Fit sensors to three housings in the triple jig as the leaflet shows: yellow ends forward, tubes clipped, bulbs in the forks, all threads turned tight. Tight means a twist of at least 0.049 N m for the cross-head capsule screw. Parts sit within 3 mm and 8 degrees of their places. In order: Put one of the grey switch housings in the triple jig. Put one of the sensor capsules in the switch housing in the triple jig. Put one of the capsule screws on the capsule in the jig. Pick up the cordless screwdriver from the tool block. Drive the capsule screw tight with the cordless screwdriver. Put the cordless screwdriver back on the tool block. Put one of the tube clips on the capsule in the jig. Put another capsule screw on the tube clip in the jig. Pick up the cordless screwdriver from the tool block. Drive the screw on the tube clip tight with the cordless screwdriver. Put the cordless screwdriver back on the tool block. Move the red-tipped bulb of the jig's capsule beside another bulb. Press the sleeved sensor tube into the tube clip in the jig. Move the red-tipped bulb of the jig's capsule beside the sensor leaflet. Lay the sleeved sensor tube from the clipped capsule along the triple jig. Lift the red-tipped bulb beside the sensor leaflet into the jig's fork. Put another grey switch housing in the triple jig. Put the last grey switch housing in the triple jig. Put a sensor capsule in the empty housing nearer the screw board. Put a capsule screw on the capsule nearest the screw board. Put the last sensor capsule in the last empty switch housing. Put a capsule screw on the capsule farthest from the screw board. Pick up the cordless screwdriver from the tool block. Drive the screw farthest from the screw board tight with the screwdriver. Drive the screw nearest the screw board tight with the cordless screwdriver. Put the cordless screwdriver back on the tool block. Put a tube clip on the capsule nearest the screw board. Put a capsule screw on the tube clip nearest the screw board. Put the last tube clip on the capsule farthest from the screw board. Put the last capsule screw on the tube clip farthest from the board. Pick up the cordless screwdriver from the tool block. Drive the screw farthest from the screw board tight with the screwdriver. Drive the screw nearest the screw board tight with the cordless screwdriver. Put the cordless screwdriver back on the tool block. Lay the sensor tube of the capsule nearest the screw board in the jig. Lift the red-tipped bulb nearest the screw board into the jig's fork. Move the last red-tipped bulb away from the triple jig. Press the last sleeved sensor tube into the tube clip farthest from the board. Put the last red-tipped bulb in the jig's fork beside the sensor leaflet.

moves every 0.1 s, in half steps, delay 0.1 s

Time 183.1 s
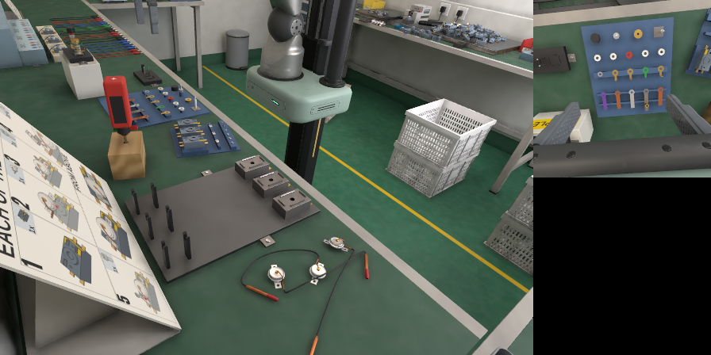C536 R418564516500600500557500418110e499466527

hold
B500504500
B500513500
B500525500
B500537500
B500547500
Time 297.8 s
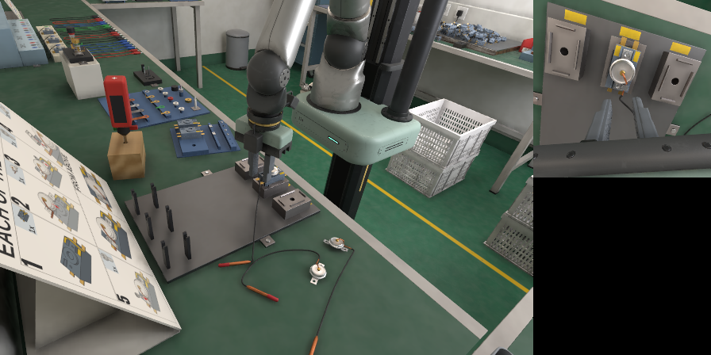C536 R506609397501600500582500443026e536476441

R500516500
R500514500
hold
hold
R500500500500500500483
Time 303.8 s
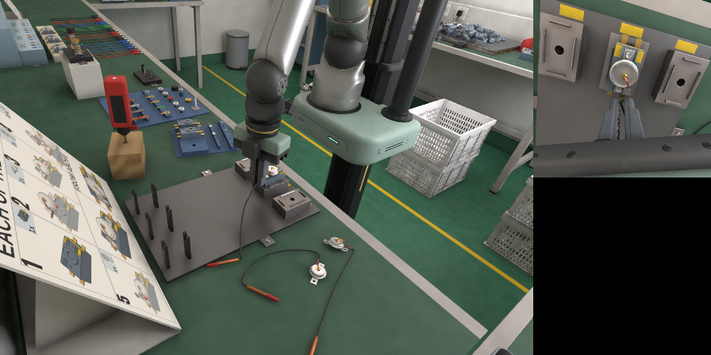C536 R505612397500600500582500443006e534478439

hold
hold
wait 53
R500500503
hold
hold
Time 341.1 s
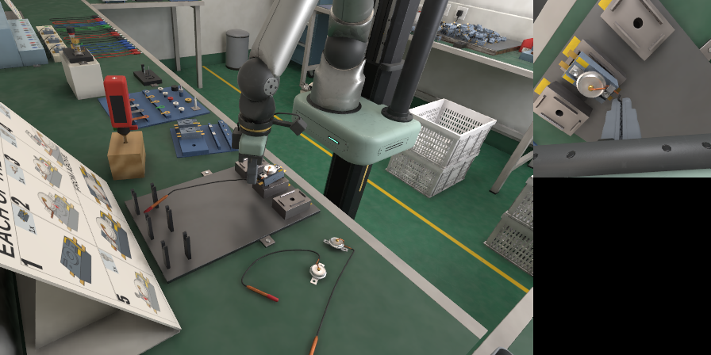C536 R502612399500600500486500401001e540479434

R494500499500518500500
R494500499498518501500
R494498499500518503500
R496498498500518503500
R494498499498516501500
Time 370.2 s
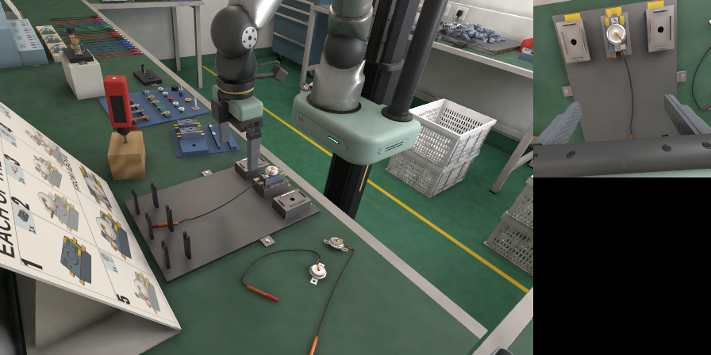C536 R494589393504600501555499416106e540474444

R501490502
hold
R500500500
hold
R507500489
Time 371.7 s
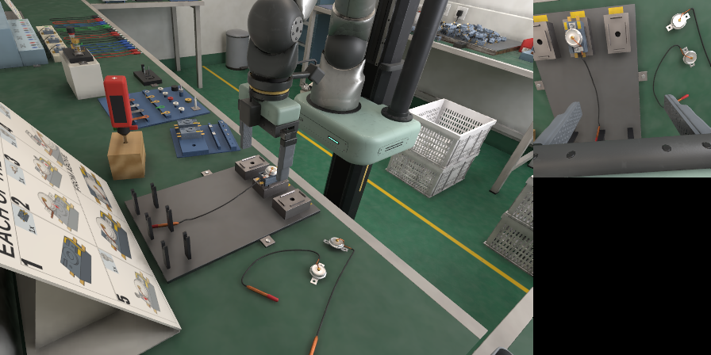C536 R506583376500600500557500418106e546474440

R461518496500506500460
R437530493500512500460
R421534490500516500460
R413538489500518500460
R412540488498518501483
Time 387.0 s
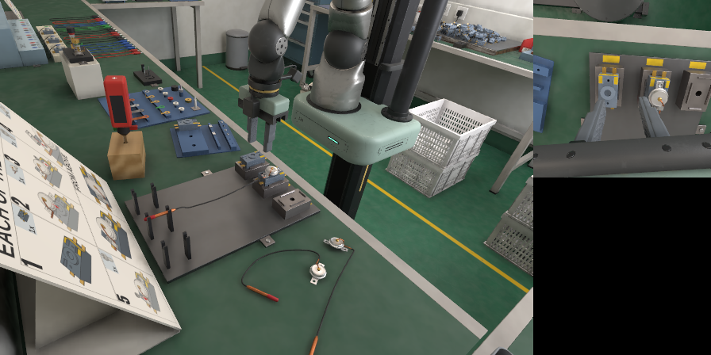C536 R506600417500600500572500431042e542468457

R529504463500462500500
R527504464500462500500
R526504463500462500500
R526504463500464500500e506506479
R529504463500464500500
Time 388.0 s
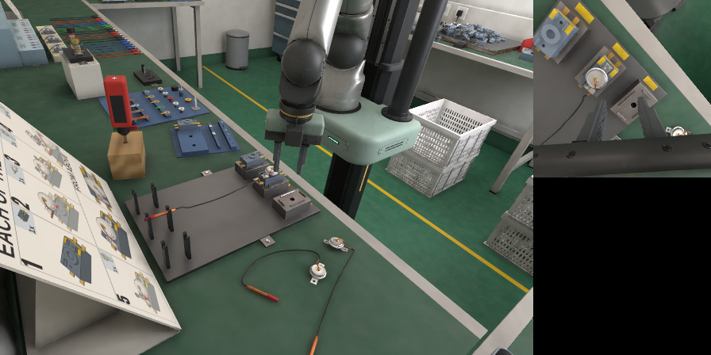C536 R521602396500600500600500496039e543472447

R527504464500464500500
R529504463500462500500
R527504464500462500500
R526504463500464500500
R526504463500464500500
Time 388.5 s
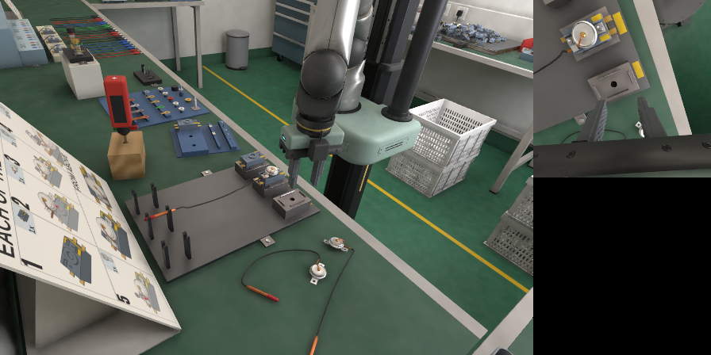C536 R529603386500600500595500532039e543474442

R527502464500464500500
R529504463500462500500
R527504464497464500500
R527504464499464498500
R527502464500462500500
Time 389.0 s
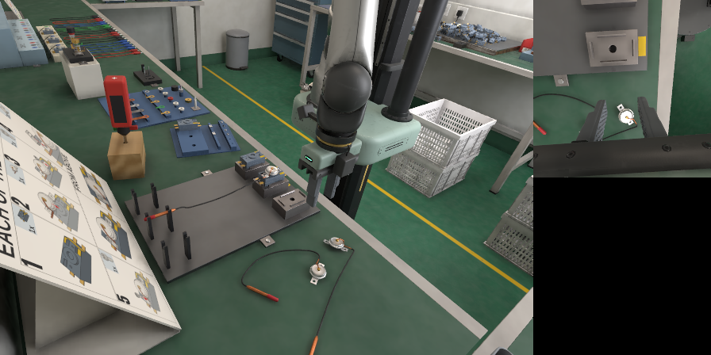C536 R537604376500600500578500563039e542477436

R526504463500462500500
R526508463500464500500
R526524465500466500500
R524540469500472500500
R514548483498484501500
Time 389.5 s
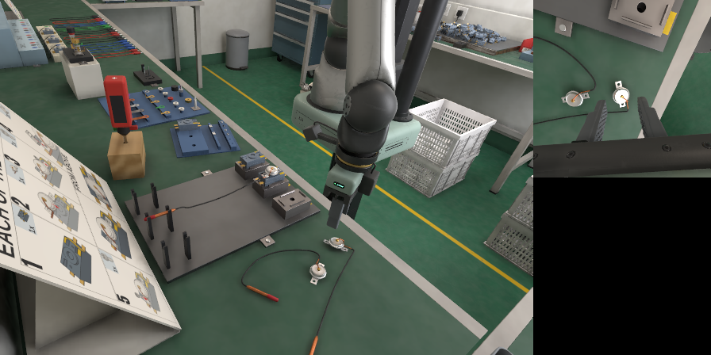C536 R544608366500600501552500585039e542483429

R505546493497494500500
R500528500499498498500
hold
hold
hold
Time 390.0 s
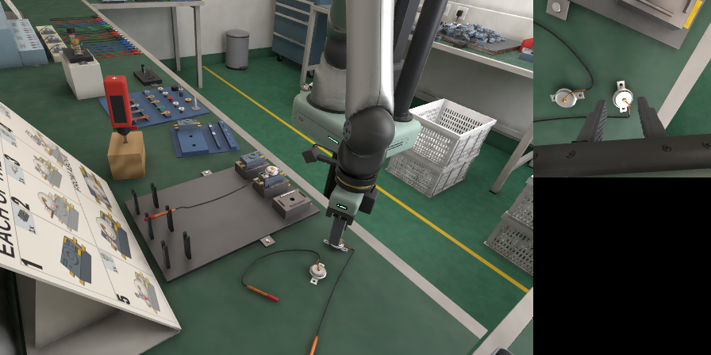C536 R546616365500600500547500588039e541488422

R502514499
R503530497500498500500
R503534497
R502528499
R500516500
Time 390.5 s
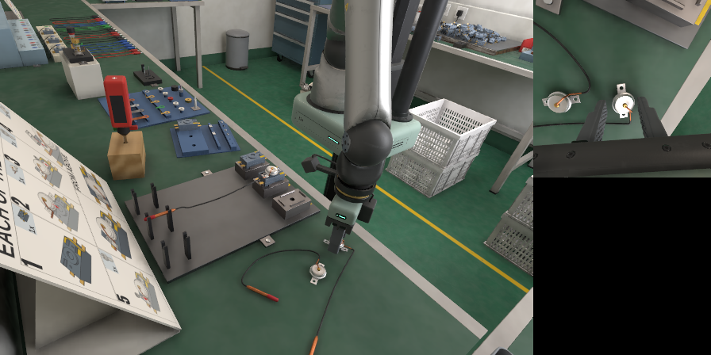C536 R546622364500600500546500589039e540491419

R500508500
hold
hold
R500500500500500500481
hold
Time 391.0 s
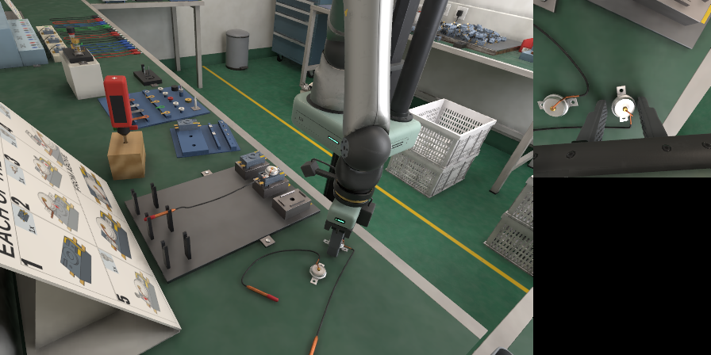C536 R546623364500600500546500589039e540492418

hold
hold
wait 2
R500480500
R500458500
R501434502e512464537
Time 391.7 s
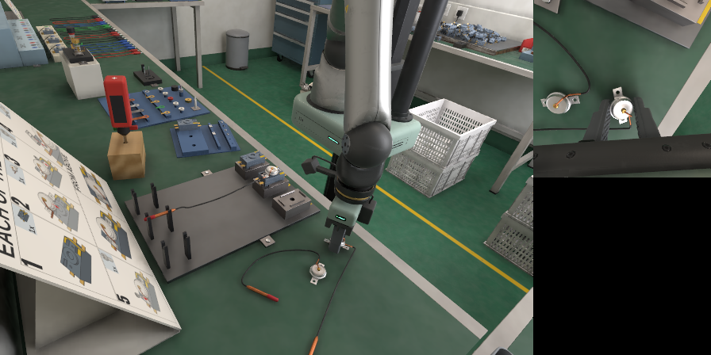C536 R546620364500600500546500589029e540491419

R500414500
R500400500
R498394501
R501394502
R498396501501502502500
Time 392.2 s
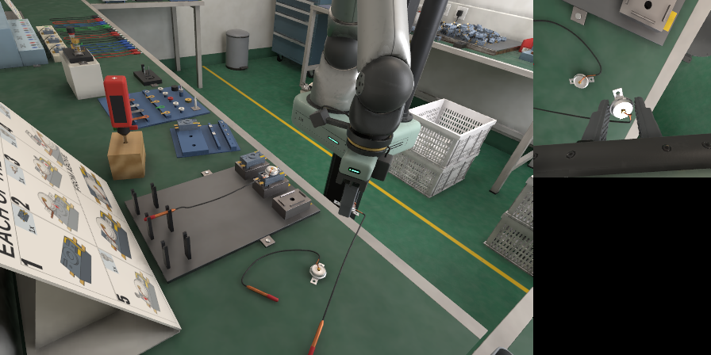C536 R546595365500600500546500589031e543479433

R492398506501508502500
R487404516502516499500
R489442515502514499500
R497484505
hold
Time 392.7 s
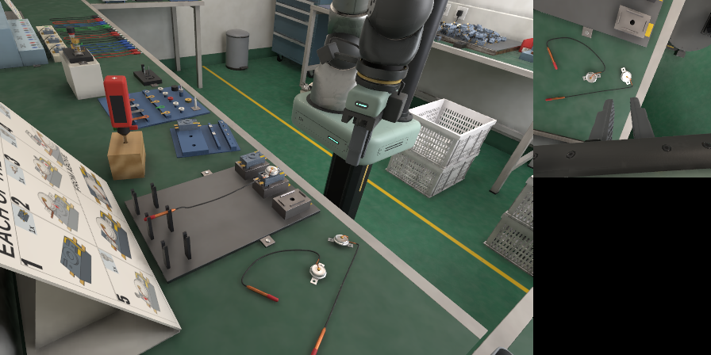C536 R544573367500600500554500584020e547471447

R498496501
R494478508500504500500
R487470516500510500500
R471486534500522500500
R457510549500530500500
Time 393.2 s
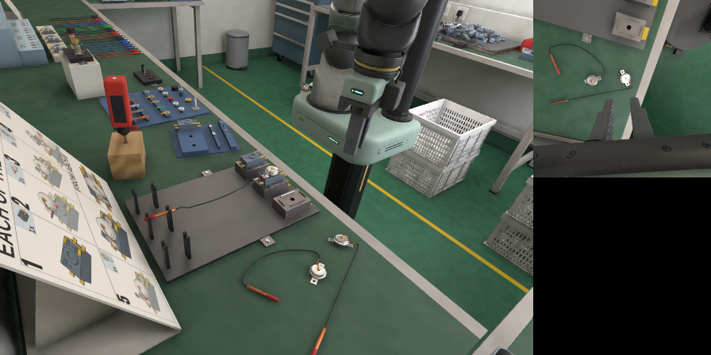C536 R542568370500600500559500581020e547470449

R450520555500534500500
R450520555500536500519
R449520558500536500500
R449520558500534500500
R451520557500534500500
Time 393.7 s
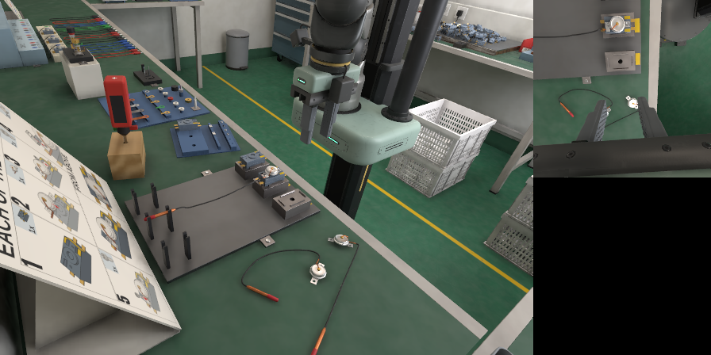C536 R528574385500600500582500557039e548467458

R451520557500536500500
R451520557501536502500
R451520557501534502500
R451520557500534500500
R451520557500536500500
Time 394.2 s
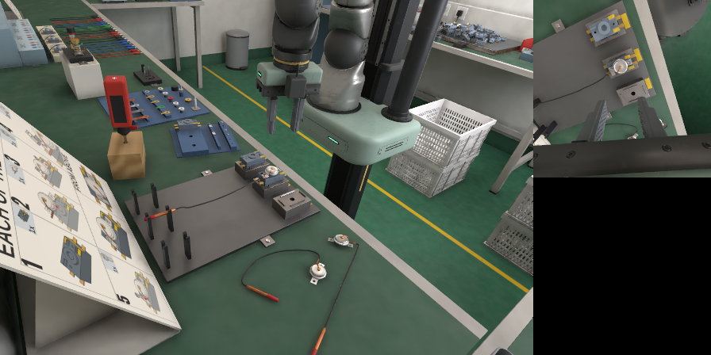C536 R514579401500600500596500526039e547466464

R451520557500536500500
R451520557500534500500
R450520555501534502500
R451520557501536502500
R449520558500536500500
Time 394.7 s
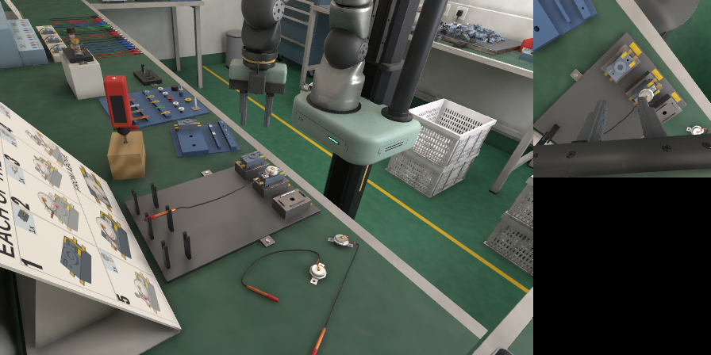C536 R500585416500600500600500492039e544465467

R449520558500534500500
R450520555500534500500
R451520557500534500500
R451520557501536502500
R451520557501536502500
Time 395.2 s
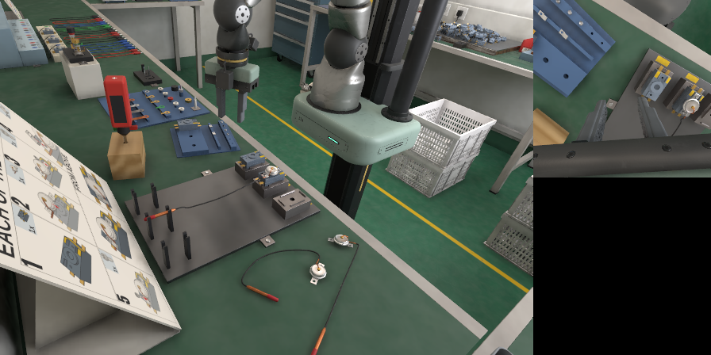C536 R486591432500600500591500459039e539466467

R451520557500534500500
R450520555500534500500
R451520557500536500500
R451520557500536500500
R449520558501534502500
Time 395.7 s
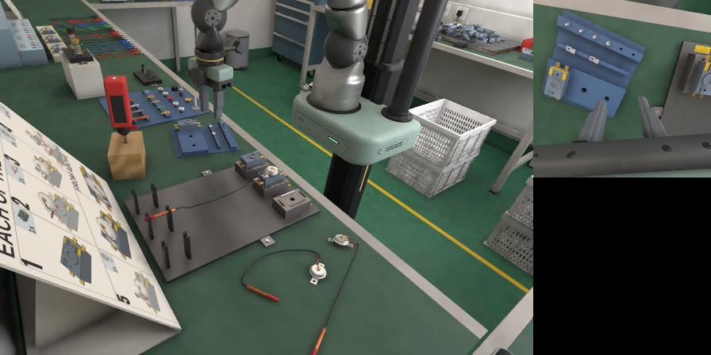C536 R472596448500600500572500431039e529469467

R451522557501534502500
R450520555500536500500
R450520555500536500500
R450524555500534500500
R457528552501530502500
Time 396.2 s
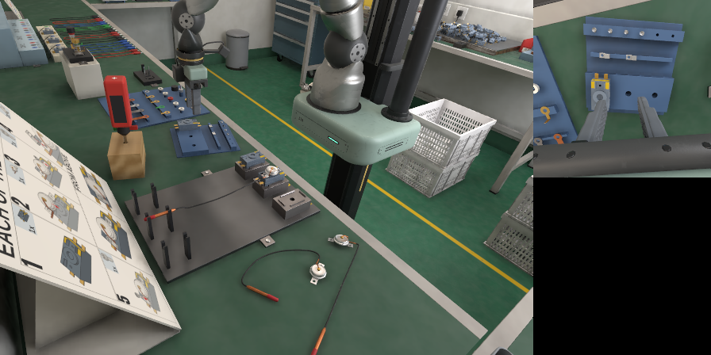C536 R458602463500600500545500411039e518474467

R473534533501520502500
R489536512500508500500
R497522503
hold
R502500499
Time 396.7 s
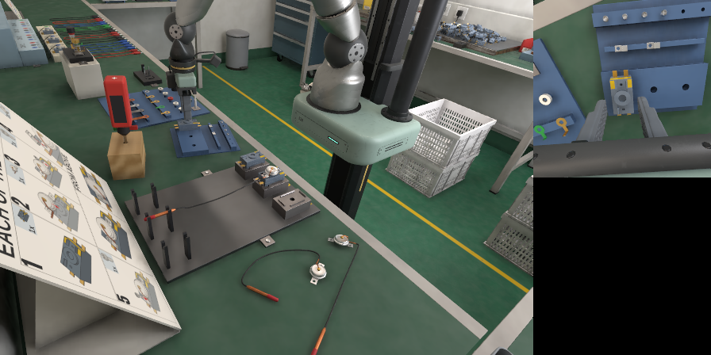C536 R453610469500600500533500406039e508480467

hold
R500504500
R500518500
R500534500
R501536502
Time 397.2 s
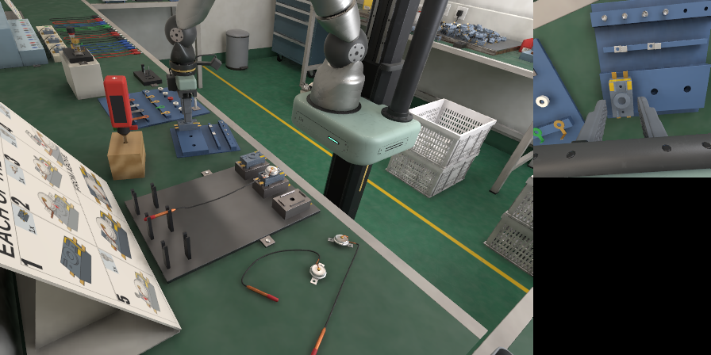C536 R453613469500600500534500406039e507480467

R501530502
R500518500
hold
hold
R500500500498500501481
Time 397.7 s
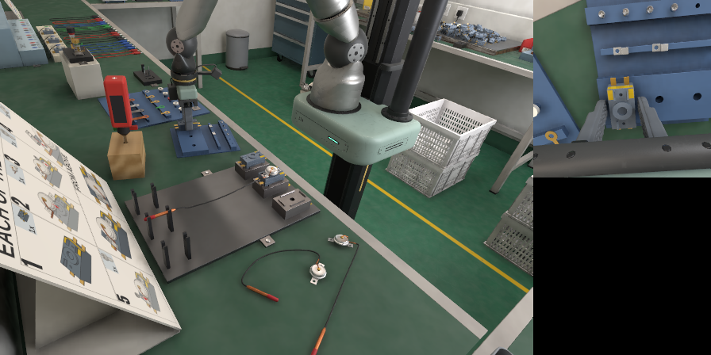C536 R453618469500600500534500406039e503484467

hold
R500500500
hold
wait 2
R500484500
R500466500e525484492
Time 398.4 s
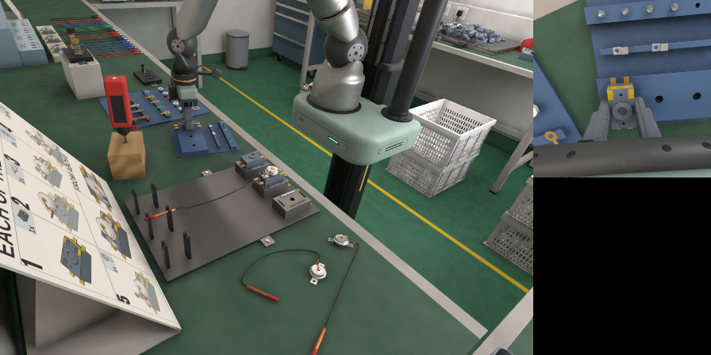C536 R453618469500600499534500406030e503484467

R502444499e540474492
R505430493e552466500
R525434474502498499500e560464500
R546450449502496499500e562466493
R559472433500494500500e558472485
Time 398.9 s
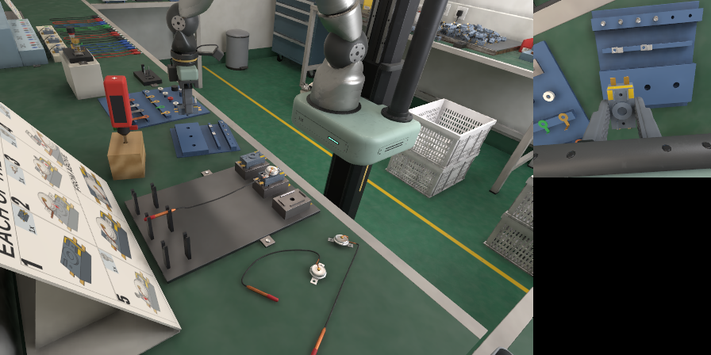C536 R455603467500600500534500406030e515476467

R566488426500492500500e550480485
R568496422500492500500
R568496422500492500500
R566496424499492498500
R568494422499492498500
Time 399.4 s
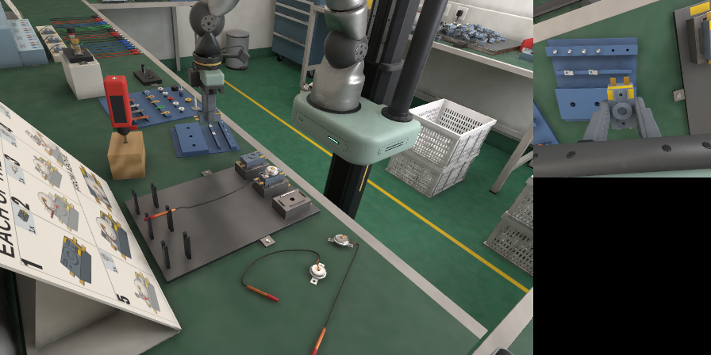C536 R473599447499600500540501409030e529470463

R568494422500492500500
R568496422500492500500
R566496424499492498500
R566494424499492498500
R568494422500494500500
